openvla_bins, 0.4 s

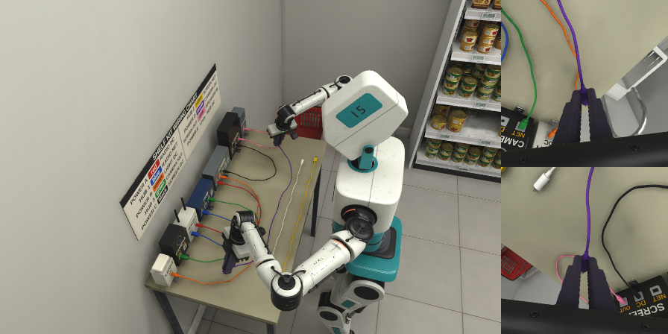R 131 -120 1941, -8 41 91, -91 34 -24, 11. L -87 379 1482, -26 78 57, 45 62 -64, 11. Base. Camera 1431, -6 -69 -72

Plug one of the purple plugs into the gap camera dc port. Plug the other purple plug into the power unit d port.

81 150 109 125 88 85 0 102 102 154 131 167 170 0 128 128 128
